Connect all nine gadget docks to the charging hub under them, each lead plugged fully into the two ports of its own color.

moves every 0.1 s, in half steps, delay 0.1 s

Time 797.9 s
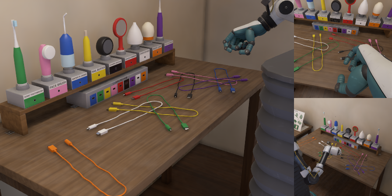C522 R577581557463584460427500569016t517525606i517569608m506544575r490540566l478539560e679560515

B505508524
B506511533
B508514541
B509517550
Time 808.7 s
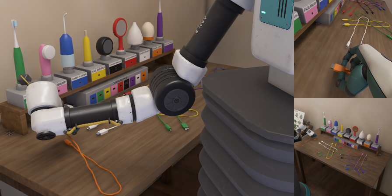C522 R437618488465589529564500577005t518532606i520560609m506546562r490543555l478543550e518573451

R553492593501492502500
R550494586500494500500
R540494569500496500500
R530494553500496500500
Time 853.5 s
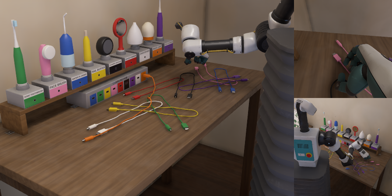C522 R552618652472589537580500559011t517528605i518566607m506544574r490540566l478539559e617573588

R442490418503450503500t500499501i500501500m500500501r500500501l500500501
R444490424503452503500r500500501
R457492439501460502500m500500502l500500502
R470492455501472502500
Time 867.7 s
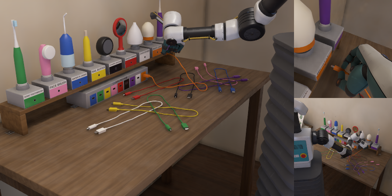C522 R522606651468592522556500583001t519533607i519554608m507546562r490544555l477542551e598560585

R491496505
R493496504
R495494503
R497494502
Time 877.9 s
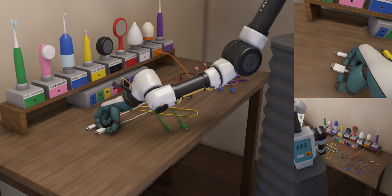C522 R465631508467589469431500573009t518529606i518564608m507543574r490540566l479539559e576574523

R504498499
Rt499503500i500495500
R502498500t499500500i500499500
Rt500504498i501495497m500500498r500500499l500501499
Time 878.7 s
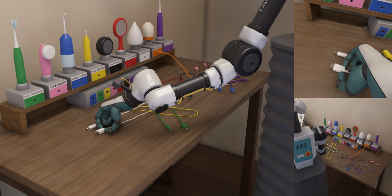C522 R465631509467589469431500573005t518532606i519560608m507543572r490540563l479539557e576574523

Rt500506497i501492496m500500497
Rt500507496i502491495m500500497r500500497l500500498
Rt500509495i502490494m500500497r500500497l500500498
Rt500510495i502489494m500500497l500500498
R502486500t501516491i503483490m500500497r499501498l500501498
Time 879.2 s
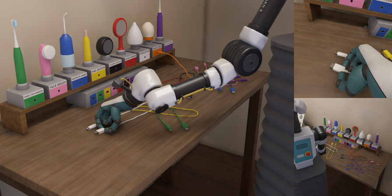C522 R465631509467589469431500573005t518532606i518560608m507544567r491540559l479540553e576574523

R502466500t501518489i504482488m500500497
R508444513500506500500i504481488m500501498l500501499
R520432535500514500500t501514493i502484492m500501498r500501498l500501499
R534444563500526500500t500509495i501488494m500501498
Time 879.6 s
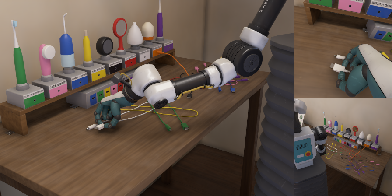C522 R466624510467589470433500574004t518532606i518560608m507544564r490541557l479541552e578576525

R544466586500536500500t500512494i502487493m500501499r500501499l500501499
R548486598500540500500t501514492i503485490r500502499
R551492603502542500500t501516491i504483489
R551494603502544500500t502518489i504481487
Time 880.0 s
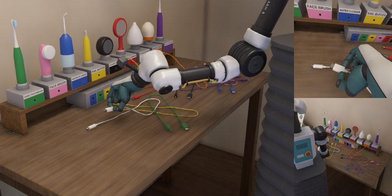C522 R474618528460589479453500588005t518532607i519559609m507545562r490542556l478542551e585578536

R551496603502544500500t502520488i503480486
R549496602500542500500t502521487i504479485
R551496601500542498500
R549494602500544498500
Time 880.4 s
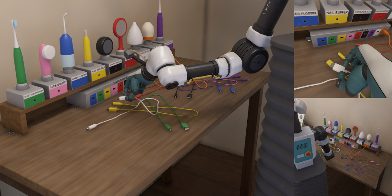C522 R483618547456589490478500598005t519532607i518559609m507545562r490543555l478542550e588578545

R549494602502544498500t501519489i504481487
R549496602502544500500t501520488i504480486
R549496602502542500500t501521487i504479485
R549494604500542500500t501519489i504481487
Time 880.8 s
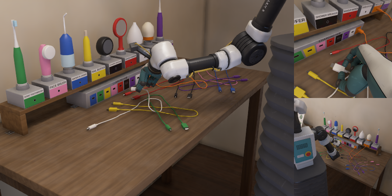C522 R493617569456590504509500600005t519532607i518559609m507545562r490543555l478542550e591575559

R549494602500542498500t501516491i504483489
R549496602500544498500t500511494i502487493m500500499
R544498600502542498500i502488493
R529508591502536498500t500510495
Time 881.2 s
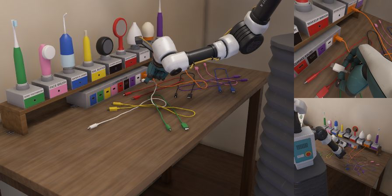C522 R502617590459590516537501593005t519532607i518559609m507545562r490543555l478542550e592568574

R508526576500526500500m500500501
R487532555500516500500
R473528537t500511494
R476514516t500513493i503486491
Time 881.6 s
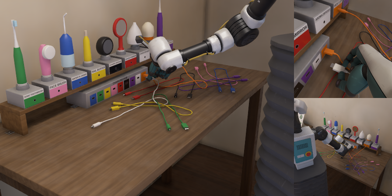C522 R505622607463590524555500583005t518532607i518559609m507545562r490543555l478542550e588564578

R488504504t500515492i503484490
R498498500t500514492i503485490
Rt500509495i501489493m500500499
hold
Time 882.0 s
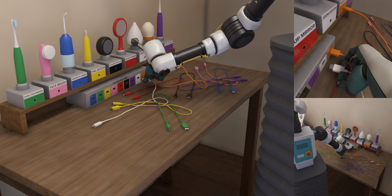C522 R502624610463590524556500583005t517532607i520559609m507545563r490543555l478542550e584565575

hold
hold
hold
hold
hold
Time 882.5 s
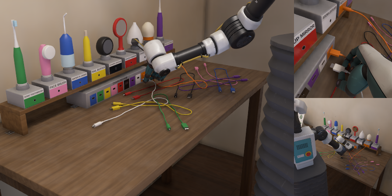C522 R502624610463590524555500583005t518532607i518560609m507545562r490543555l478542550e584565575

R490494502502504498500
R481492505501506496500
R477490506501506496500
R483492507499504496500
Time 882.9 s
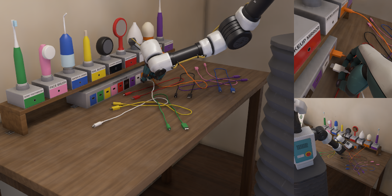C522 R500623611466590526558499582005t518532607i518560609m507545562r490543555l478542550e581565572

R489494506500504498500
R492496503
R496496503
R496496503
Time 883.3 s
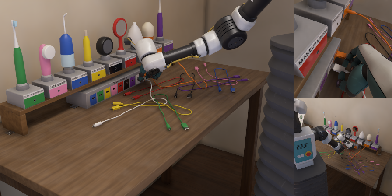C522 R497623612468591526559498580005t518532607i518560609m507545562r490543555l478542550e576564569

R496496503t501510495i503487493m500500501
Rt501513493i503485491
Rt502515492i503483489
Rt502517491i502482488
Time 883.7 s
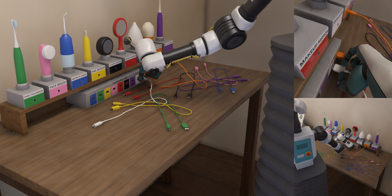C522 R497623613468591527560498580005t517532607i520559609m507545563r490543555l478542550e576564569

Rt503519489i502480486
Rt503521488i504479485
hold
R498498500
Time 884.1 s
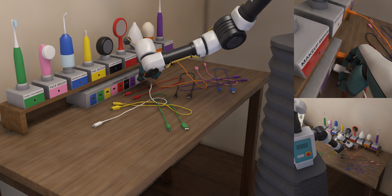C522 R497623613467591527559498580005t517532607i518560609m507545563r490543555l478542550e576564569

R496498501
R492498503
R490500504
R490500504
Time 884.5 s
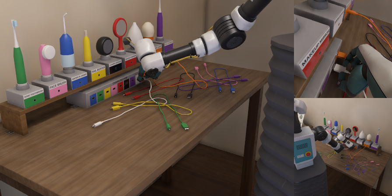C522 R496623613468591527560498580005t517532607i518560609m507545563r490543555l478542550e575564568

R492498503
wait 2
R494496503t502511494i503488493
R496496501t500501500i500499500
R498496500t500498500i499502500
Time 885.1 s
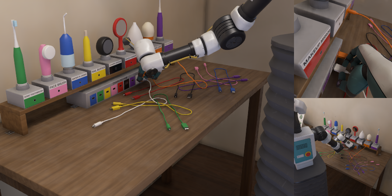C522 R496624613468591527560498580005t517532607i519560609m507545563r490543555l478542550e574564568

R500496498t500495502i498504500
R503498495t500495500i499504500
R507498495
R511496494t500500499i499504500
